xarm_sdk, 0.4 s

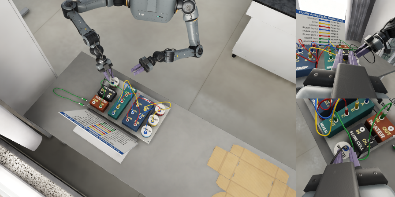R 576 -214 859, 43 42 -80, 70 -72 0, 24. L 545 -57 924, 69 -72 0, -72 -69 0, 20. Base. Camera 1344 82 2249, -42 -2 -91, -13 99 4
right.set_servo_cartesian([575.6, -214.3, 859.4, 179.9, -36.8, 44.3])
right.set_gripper_position(219)
left.set_servo_cartesian([545.1, -56.9, 924.1, -79.6, -89.8, -146.5])
left.set_gripper_position(181)
base.move(0.0, 0.0, 0.0)

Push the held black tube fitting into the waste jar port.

right.set_servo_cartesian([561.0, -222.9, 940.2, 179.7, -40.0, 44.4])
left.set_servo_cartesian([545.1, -56.9, 924.3, -81.5, -89.8, -144.6])
